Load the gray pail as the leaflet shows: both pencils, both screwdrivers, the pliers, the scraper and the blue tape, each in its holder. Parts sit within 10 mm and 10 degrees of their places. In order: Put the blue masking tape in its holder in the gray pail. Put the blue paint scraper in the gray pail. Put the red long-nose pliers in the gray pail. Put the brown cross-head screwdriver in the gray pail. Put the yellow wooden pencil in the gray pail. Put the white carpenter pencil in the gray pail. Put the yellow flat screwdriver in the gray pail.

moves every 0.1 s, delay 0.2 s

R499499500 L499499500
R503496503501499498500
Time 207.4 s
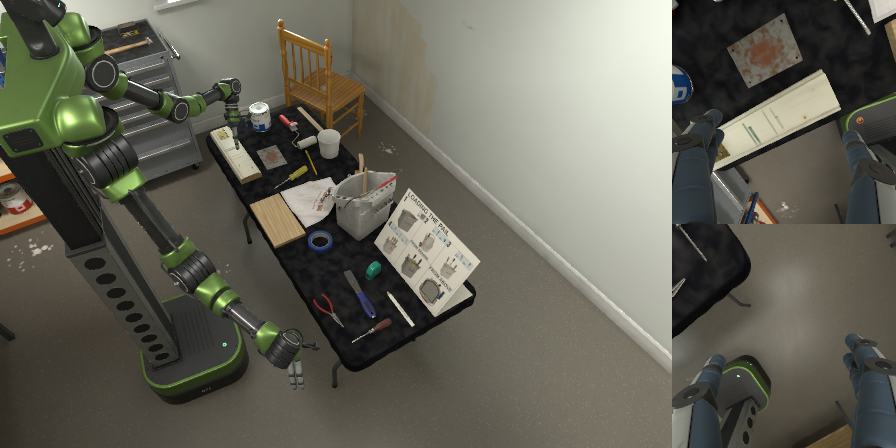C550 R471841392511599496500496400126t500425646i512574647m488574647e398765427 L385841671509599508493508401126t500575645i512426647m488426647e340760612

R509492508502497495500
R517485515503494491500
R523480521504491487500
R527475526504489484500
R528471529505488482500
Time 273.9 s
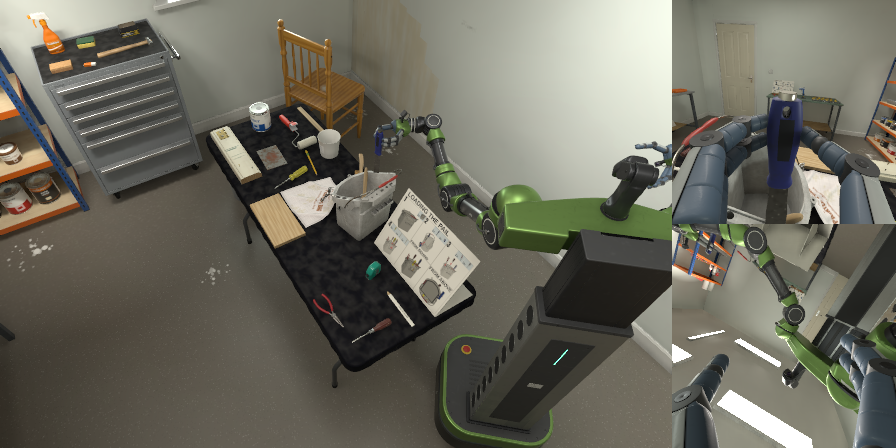C550 R761760530406506468530555422122t500430645i512569647m488569646e784834496 L544793606423499437437501577031t500525645i512476646m488476646e615816545

hold
hold
L500507498
L499515498
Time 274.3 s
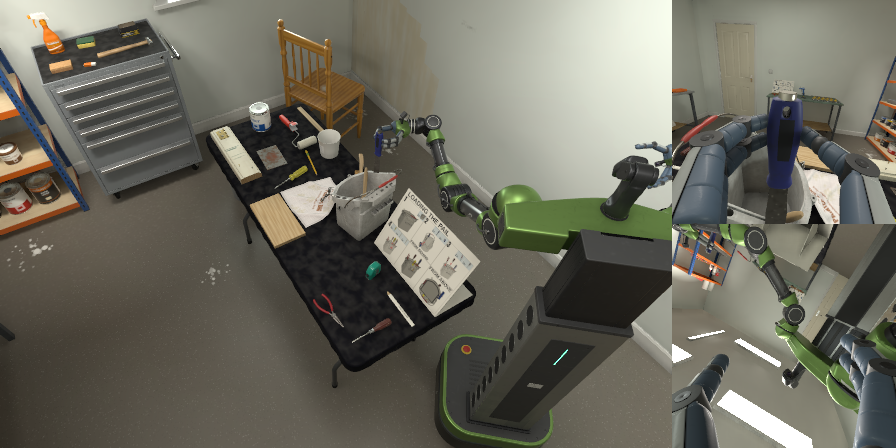C550 R761760530406506468530555422122t500430645i512569647m488569646e784834496 L544794606423499437437501577031t500525645i512476646m488476646e615816545

L499523498
L499525499
L500526499
L500526499501501499500
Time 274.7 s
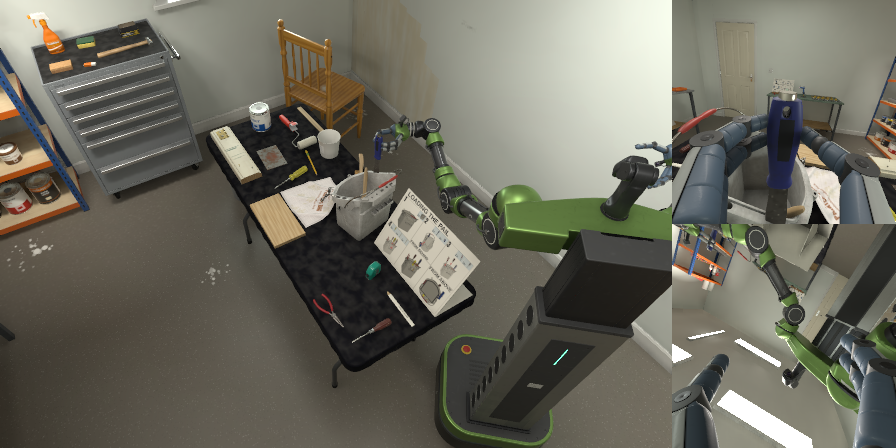C550 R761760530406506468530555422122t500430645i512569647m488569646e784834496 L544800606423499437437501577031t500525645i512476646m488476646e615818544

L500525498
L499524498
L499520498
L499517499
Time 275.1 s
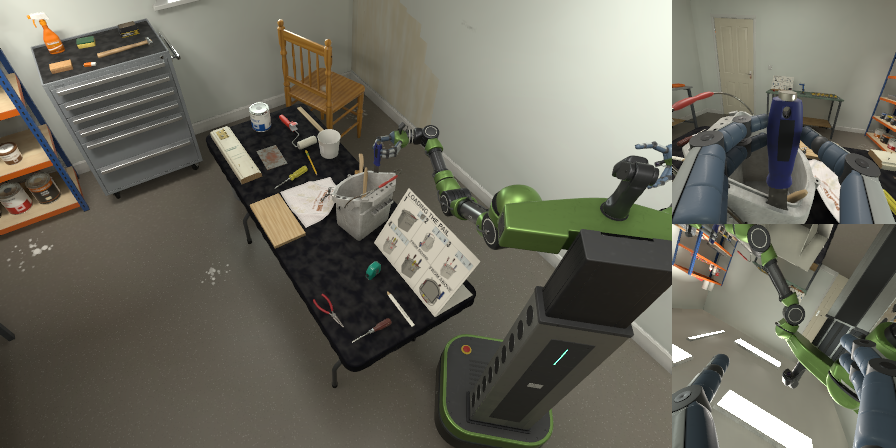C550 R761760530406506468530555422122t500430645i512569647m488569646e784834496 L544810606422500437437501578031t500525645i512476646m488476646e615820543

L500513499
L500510499
L500506498
hold
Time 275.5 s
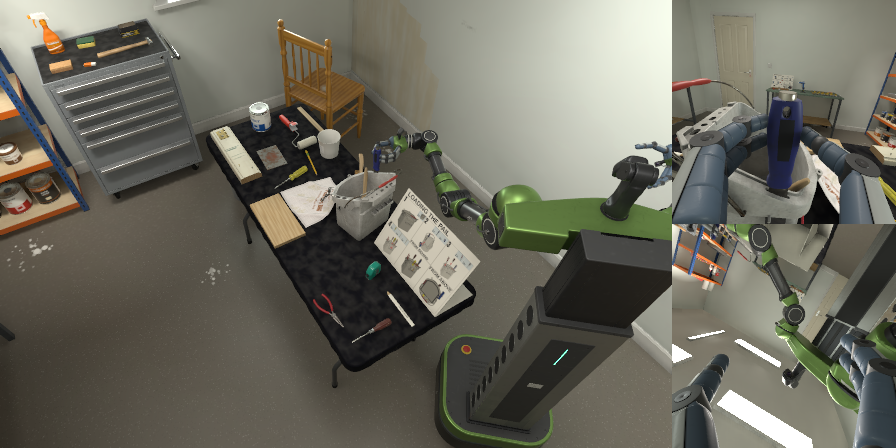C550 R761760531406506468530555422122t500430645i512569647m488569646e784834496 L544815606422500437437501578031t500525645i512476646m488476646e615820542

hold
Lt500479493m500517495
hold
Lt500484495i500513496m500513496
Lt500495499i500504499m500505499
Lt500501500i500499500m500499500
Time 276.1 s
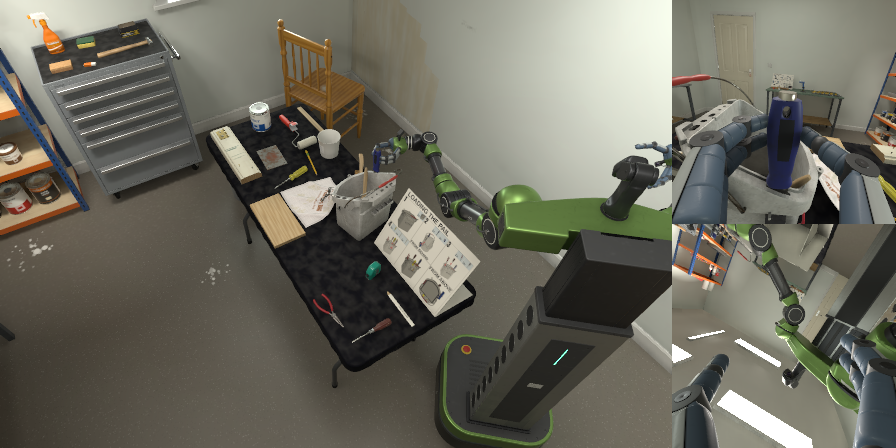C550 R761760530406506468530555422122t500430645i512569647m488569646e784834496 L544816606422500437437501578031t500525645i512476646m488476646e615821542

Lt500502500i500498500m500498500
Lt500503500i500497500m500497500
Lt500504500i500496500m500496500
Lt500509500i500491500m500491500
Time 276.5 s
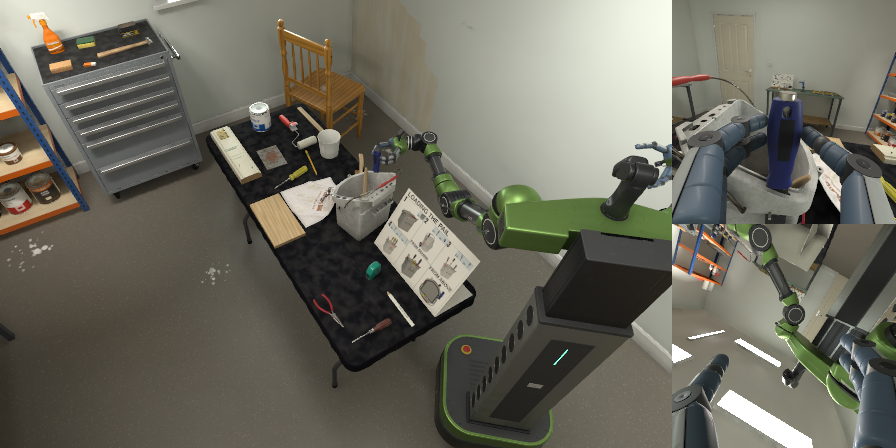C550 R761760530406506468530555422122t500430645i512569647m488569646e784834496 L544816606422500437437501578036t500527646i512474646m488474646e615821542

hold
hold
hold
hold
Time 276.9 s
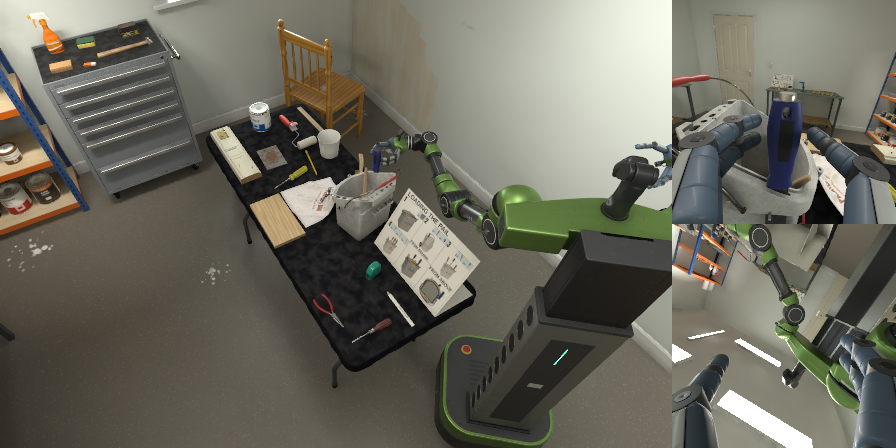C550 R761760530406506468530555422122t500430645i512569647m488569646e784834496 L544816606422500437437501578052t500536646i512466646m488466646e615820542

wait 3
L502499500
L508498505
L516496511
L522490516
L524483518
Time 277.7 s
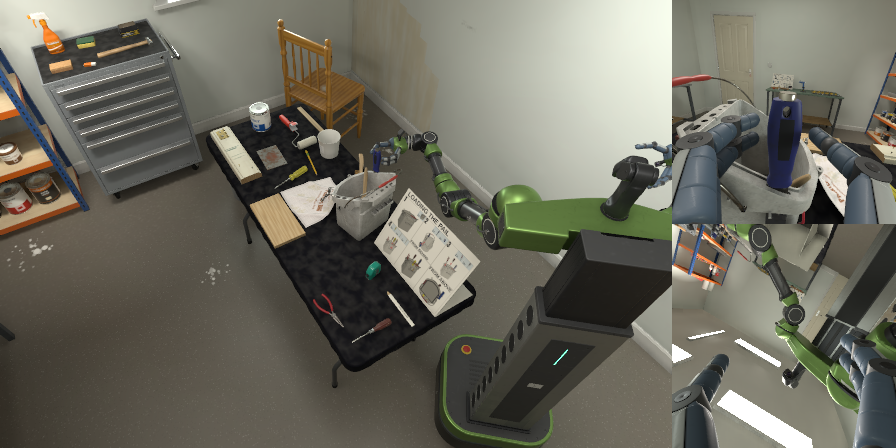C550 R761760530406506468530555422122t500430645i512569647m488569646e784834496 L545816607422500437437501578053t500536646i512465646m488465646e616819544

L522474516
L517468512
L512470507
L508476504
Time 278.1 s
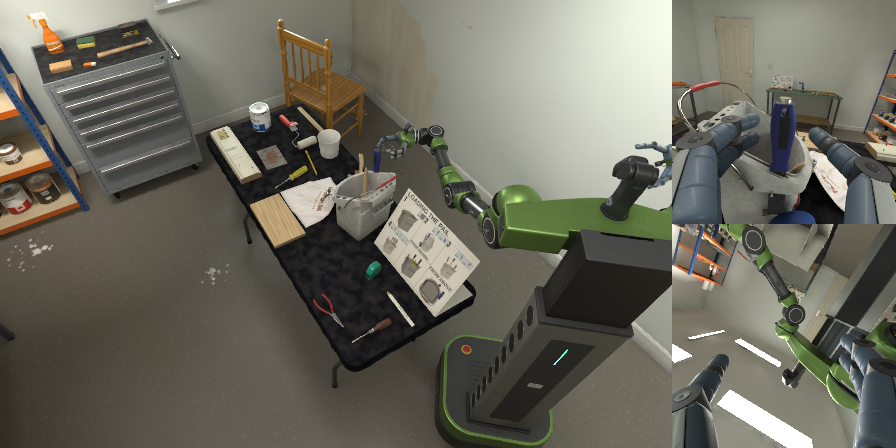C550 R761760531406506468530555422122t500430645i512569647m488569646e784834496 L553810614422500437437501578053t500536646i512465646m488465646e619811549

L504485502
hold
hold
hold
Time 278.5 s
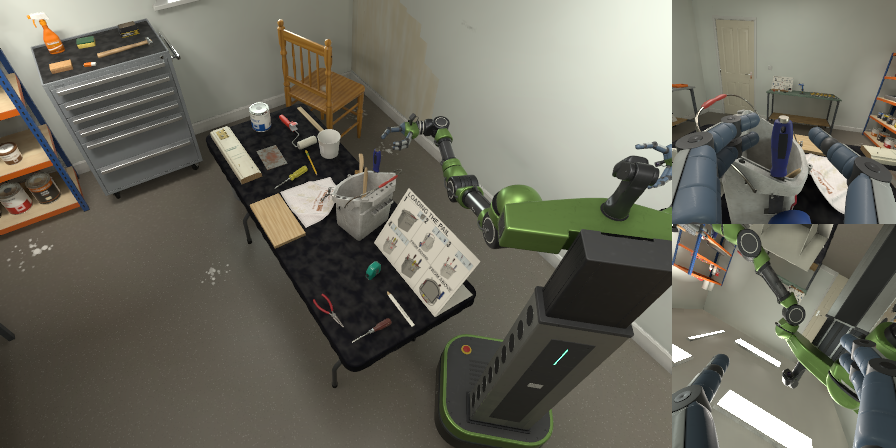C550 R761760530406506468530555422122t500430645i512569647m488569646e784834496 L556802616422500437437501578053t500536646i512465646m488465646e620808551

Lm500499500
Lt500506502i500494502m500494502
Lt500519503i500482503m500481503
Lt500528502i500471502m500471502
Lt500532498i500471499m500471499
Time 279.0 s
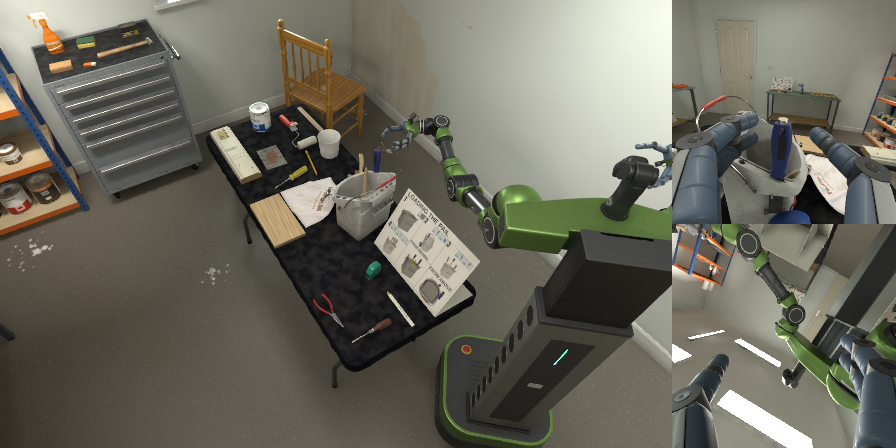C550 R761760530406506468530555422122t500430645i512569647m488569646e784834496 L556802616422500437437501578066t500542647i512459648m488459648e620807551

Li500478498m500478497
Lt500513497i500486497m500487497
hold
Li500497499
